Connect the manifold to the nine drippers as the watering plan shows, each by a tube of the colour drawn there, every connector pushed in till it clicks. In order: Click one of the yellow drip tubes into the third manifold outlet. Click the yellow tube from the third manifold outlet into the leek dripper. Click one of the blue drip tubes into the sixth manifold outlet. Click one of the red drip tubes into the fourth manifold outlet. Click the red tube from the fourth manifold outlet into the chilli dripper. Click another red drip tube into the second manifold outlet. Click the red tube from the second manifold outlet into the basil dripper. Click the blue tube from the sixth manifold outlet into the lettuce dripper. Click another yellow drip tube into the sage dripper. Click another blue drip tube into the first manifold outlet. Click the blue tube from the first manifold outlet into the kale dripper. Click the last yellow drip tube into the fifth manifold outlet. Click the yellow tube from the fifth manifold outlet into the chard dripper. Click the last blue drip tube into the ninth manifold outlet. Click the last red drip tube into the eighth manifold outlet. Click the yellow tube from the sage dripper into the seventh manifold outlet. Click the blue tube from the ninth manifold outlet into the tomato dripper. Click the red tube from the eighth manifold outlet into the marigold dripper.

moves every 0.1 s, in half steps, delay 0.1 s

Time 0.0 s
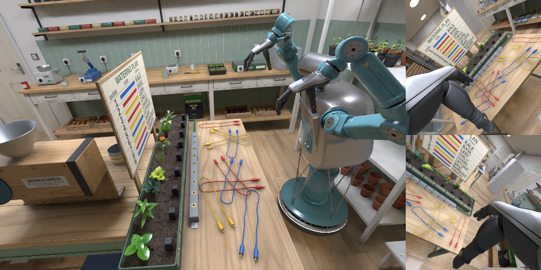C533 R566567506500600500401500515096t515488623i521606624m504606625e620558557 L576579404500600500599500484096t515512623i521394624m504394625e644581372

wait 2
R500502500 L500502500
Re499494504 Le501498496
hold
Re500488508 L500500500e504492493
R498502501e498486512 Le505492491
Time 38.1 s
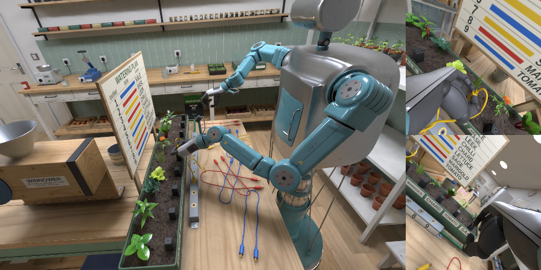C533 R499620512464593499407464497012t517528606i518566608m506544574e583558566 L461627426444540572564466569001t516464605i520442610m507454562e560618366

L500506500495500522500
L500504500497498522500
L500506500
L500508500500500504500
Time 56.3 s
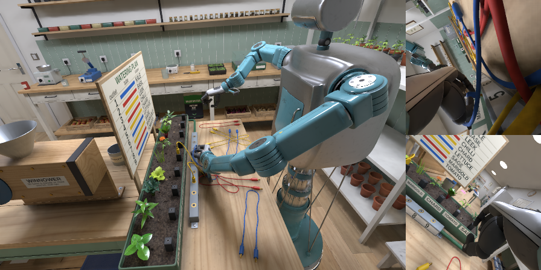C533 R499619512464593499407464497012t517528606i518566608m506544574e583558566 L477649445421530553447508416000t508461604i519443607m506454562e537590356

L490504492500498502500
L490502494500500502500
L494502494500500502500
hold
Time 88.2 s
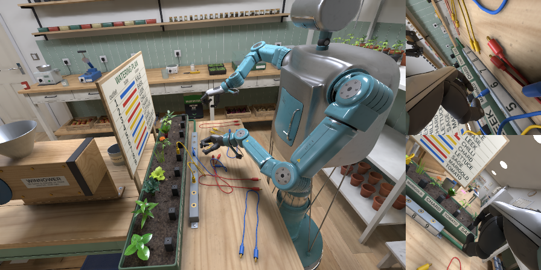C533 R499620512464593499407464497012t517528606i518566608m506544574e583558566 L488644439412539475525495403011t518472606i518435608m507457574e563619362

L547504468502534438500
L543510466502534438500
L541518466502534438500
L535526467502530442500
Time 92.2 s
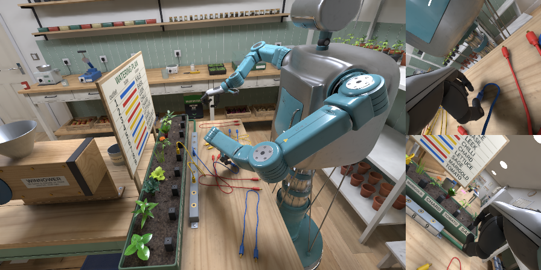C533 R499620512464593499407464497012t517528606i518566608m506544574e583558566 L525657429491598517410500456010t517471606i518434608m507457574e540594354

L502514502502472500500
L504514500500472500500
L502516500500472500500
L502518502500476500500
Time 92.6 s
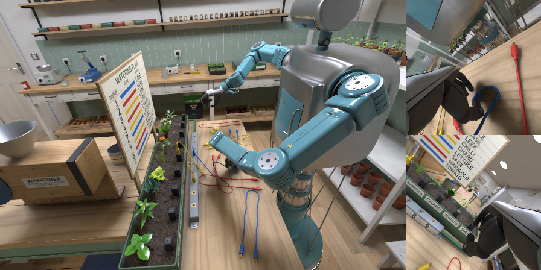C533 R499620512464593499407464497012t517528606i518566608m506544574e583558566 L526661429488598515423500436010t517471606i518434608m507457574e544597349

L502516502500486500500
L502516500
hold
L500504500500500500500t500498500i500503500
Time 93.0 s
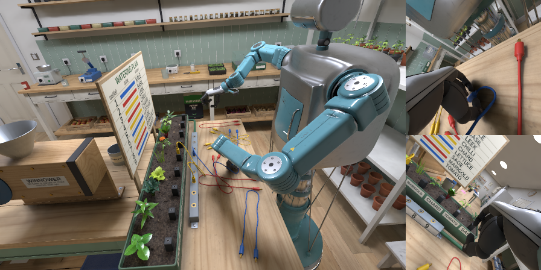C533 R499620512464593499407464497012t517528606i518566608m506544574e583558566 L526664429487598514427500431010t517471606i518434608m507457574e545599348

Lt500495500i500505500
L498500502i500505500
Li500505500
Li501505500
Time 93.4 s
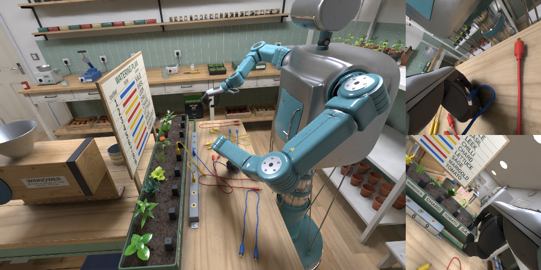C533 R499620512464593499407464497012t517528606i518566608m506544574e583558566 L526664429487598514427500431004t518467606i518439608m507457574e545599349

Lt500503500i500501500
Lt501495497i501506496m500500498
Lt502487493i503512492m500500497
Lt502482490i503516490m500500497
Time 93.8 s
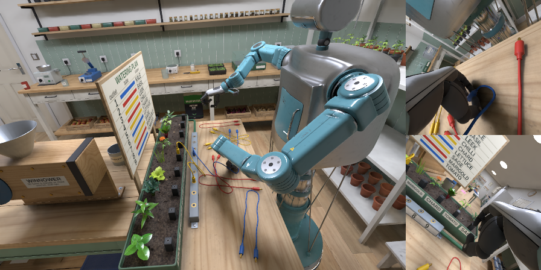C533 R499620512464593499407464497012t517528606i518566608m506544574e583558566 L526664429487598514427500431002t518467605i519442607m507457573e545599349

Li502514491m500500497
Lt502483492i500516491m500500497
Lt502488495i501513494m500500497
Lt502492497i502509496m500500497
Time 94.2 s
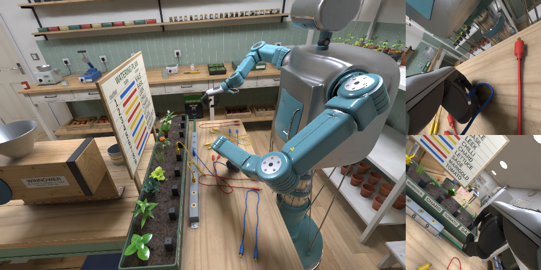C533 R499620512464593499407464497012t517528606i518566608m506544574e583558566 L526664429487598514427500431000t518464604i519443607m507457569e545599349

L500494500m500500497
L500478500498504502500t501491496i501511494m500500497e490484496
L498462498496512504500m500500497e480472501
L494454498490530510500
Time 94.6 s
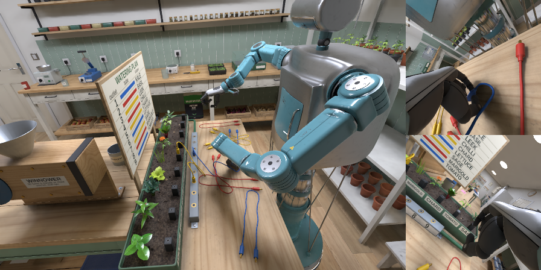C533 R499620512464593499407464497012t517528606i518566608m506544574e583558566 L526661429486598513426499433000t518465605i519443608m507457566e544598348

L490448498485548515500m500499498
L486446495481560519500t501490495i502512493
L482446493479564523500i502511494m500499499
L478450489479566525500t501489494i501513492
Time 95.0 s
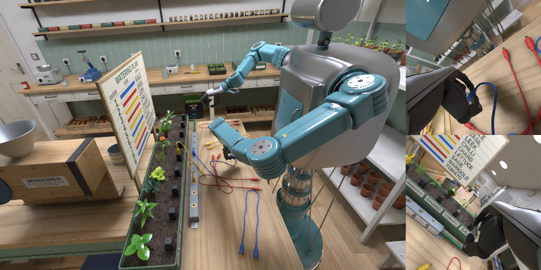C533 R499620512464593499407464497012t517528606i518566608m506544574e583558566 L523650428478597509408482465000t518465605i522443608m507456563e537589354

L476454487479566527500t502486493i500515490
L472456487481564529500t502488494i502513492m500499499e475444527
L471460485483562531500t502487494e479444517
L469464483483562533500t501491496i501510494
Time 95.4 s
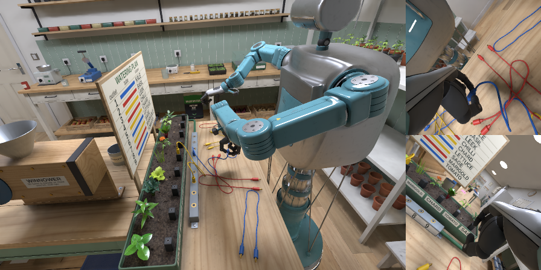C533 R499620512464593499407464497012t517528606i518566608m506544574e583558566 L517640425462592510409461514000t518465605i520443608m507455562e531578361

L469466483485562535500
L465468481485562537500
L461470479486560540500
L459470476486558542500
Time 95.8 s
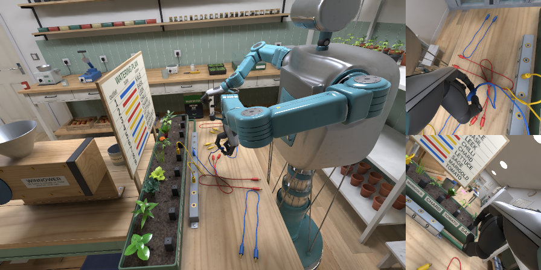C533 R499620512464593499407464497012t517528606i518566608m506544574e583558566 L509632422445581522439444556001t518465605i520443608m507454562e529568361

L457472474486556544500
L451474474486554548500
L447476472486552550500
L443478470484548549500t502490495i501511493
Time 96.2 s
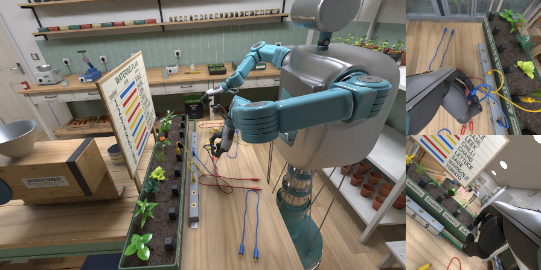C533 R499620512464593499407464497012t517528606i518566608m506544574e583558566 L498625417433563540489438578001t518465605i520443608m507454562e529560354

L437480468482544551500
L429482467480540555500i498511493
L423484465476534557500t503487494i495512492m500500501
L415490461472526557500t501487494i498508497
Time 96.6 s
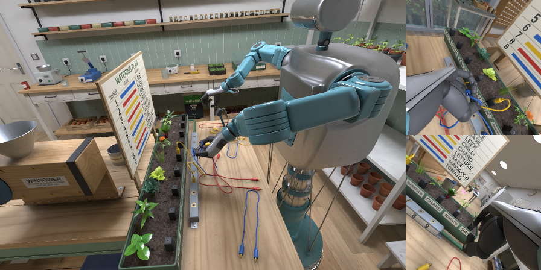C533 R499620512464593499407464497012t517528606i518566608m506544574e583558566 L484621411428543555536455582000t519460603i524450604m507454562e532556346

L411498461468520553500t502485492i500512494
L421510465470510541500t500502503i499499503m499502512
L455510482483504523500t501498502i500502501
Lt500497501i500503500
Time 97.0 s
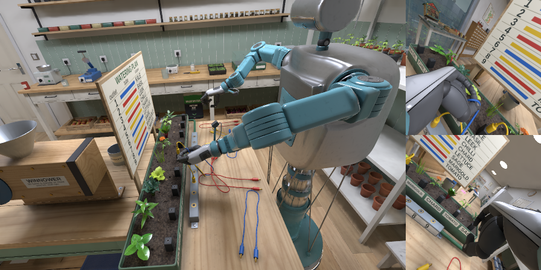C533 R499620512464593499407464497012t517528606i518566608m506544574e583558566 L467621403423530557556489582000t517460606i519449607m506457569e532559346

L500500500t501495500
Lt501495500
L500500500500500500500t501495499
Lt501494499
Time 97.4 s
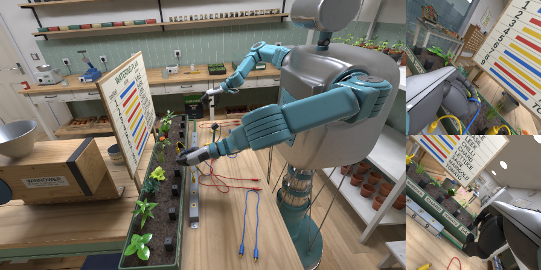C533 R499620512464593499407464497012t517528606i518566608m506544574e583558566 L467621403423529557556490582000t517459608i519448608m506457574e532560347

Lt502491494i502508495m500500499
Lt504482486i504517487m500500497
Lt506474478i506524479
Lt506475479i506523479m500500498
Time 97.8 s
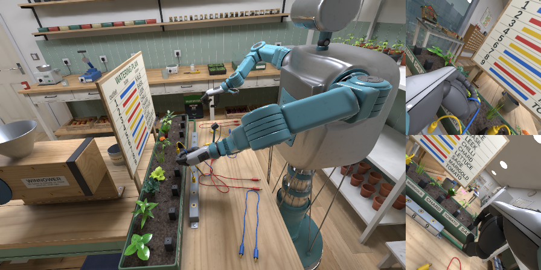C533 R499620512464593499407464497012t517528606i518566608m506544574e583558566 L467621403423529557557490582000t517457607i519448608m506457572e532560347

Lt504483487i504515487
Lt502499496i501501496m500500502
Lt501509500i499491500
Lt501511500i499491500m500500502
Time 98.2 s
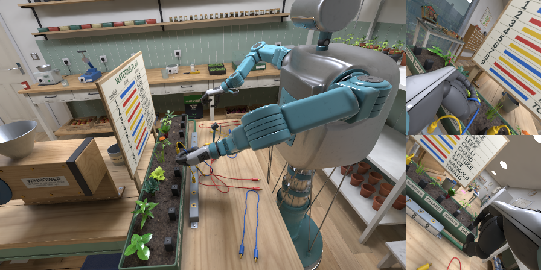C533 R499620512464593499407464497012t517528606i518566608m506544574e583558566 L467621403423529557557490582000t517458606i520448607m506457572e532560347

Lt501511501m500500501
Lt500507500
Lt500504500
L502498498t500506500i499495500
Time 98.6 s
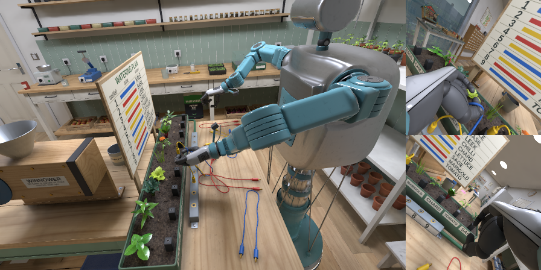C533 R499620512464593499407464497012t517528606i518566608m506544574e583558566 L467621403423529557557490582007t518470606i518440607m506457574e532560347

L512492488t500506500i499494500
L527486473498502502500t500505500i499496500
L542482454490508508500e526492439
L552482436477516513500e541498417
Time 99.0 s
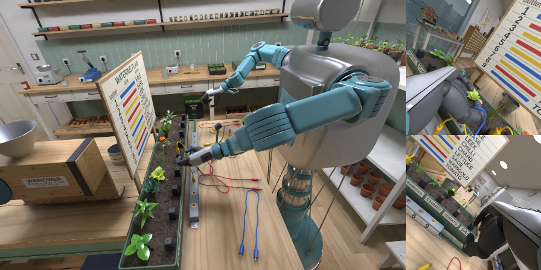C533 R499620512464593499407464497012t517528606i518566608m506544574e583558566 L471619400423529557558492581015t517476606i517434607m506457574e533559344

L557486422467524521500t500499500e560506400
L555490418461530527500t500498500e580516391
L553496416457532530500t500497500e596518392
L551500418455534530500t500497500e608518402
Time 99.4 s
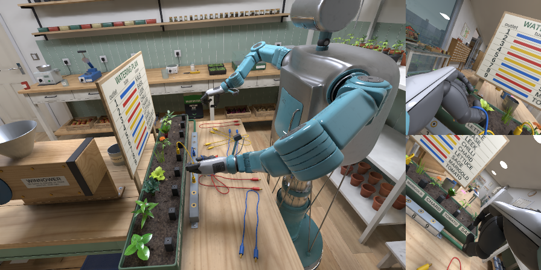C533 R499620512464593499407464497012t517528606i518566608m506544574e583558566 L482616383429532563570522568014t517475606i517434607m506457574e545560323

L549500420455534530500e613516416
L547502420455534532500t500498500e617516430
L545504418455534532500e612512446
L545508416455532530500e600508462
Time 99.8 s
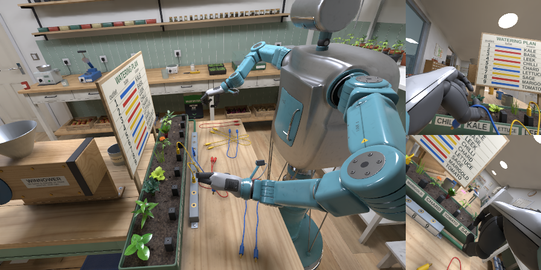C533 R499619512464593499407464497012t517528606i518566608m506544574e583558566 L493616366437539567574557537012t517473606i517434607m506457574e569563305

L543512420461528525500t500499500e579504475
L539512427467524521500e559500484
L530512445477518515500e536500491
L521510463486512509500e518502497
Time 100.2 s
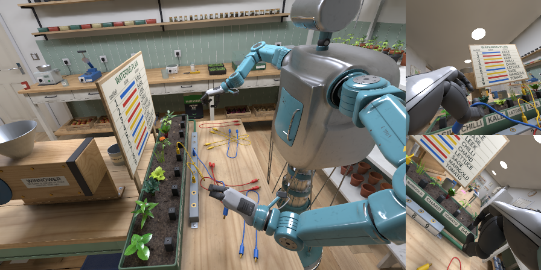C533 R499620512464593499407464497012t517528606i518566608m506544574e583558566 L503620348442547567565576503011t517472606i517434607m506457574e588564298

L511506482e510500498
hold
L500500502500502500500
hold
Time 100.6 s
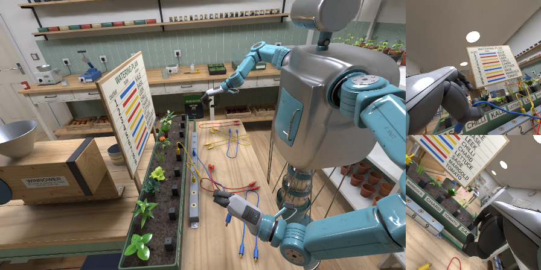C533 R499620512464593499407464497012t517528606i518566608m506544574e583558566 L504620346443548567564577499011t517472606i517434607m506457574e589565298

hold
hold
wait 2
L500498500
hold
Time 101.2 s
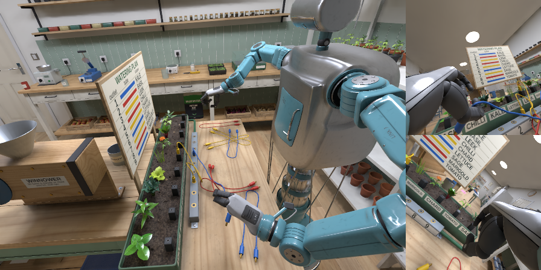C533 R499620512464593499407464497012t517528606i518566608m506544574e583558566 L504620346443548567564577499011t517472606i517434607m506457574e589565298

hold
L500500500
L506506504498502500500t500501500
L514512513498504498500
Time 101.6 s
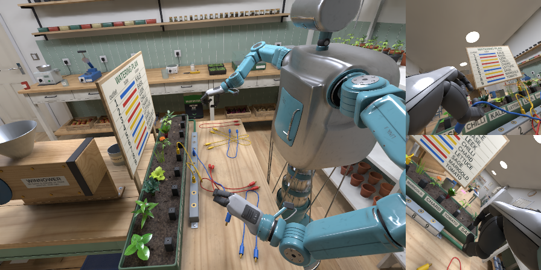C533 R499620512464593499407464497012t517528606i518566608m506544574e583558566 L504620346443548567564577499011t517472606i517434607m506457574e589565298

L521518523496508498500
L527524531492510496500e506510500
L531530539490514494500e506512500
L530530545490518494500
